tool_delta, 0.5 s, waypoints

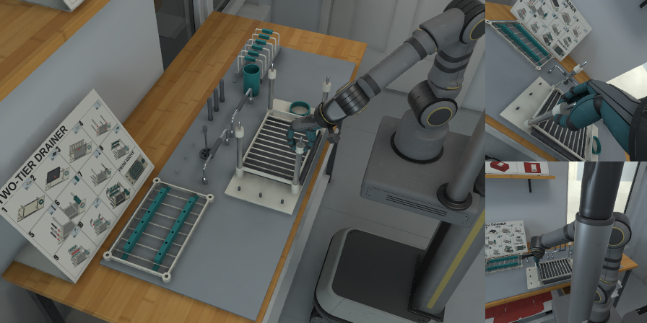R 151 942 910, 2 100 -2, -90 2 44, 16, tips 14 26 104, 21 55 105, 5 54 105. Base. Camera 1141, 0 74 67, 100 0 0

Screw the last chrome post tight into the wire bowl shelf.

R500501499498501648485t503516494i498490497m500491496 B500500500
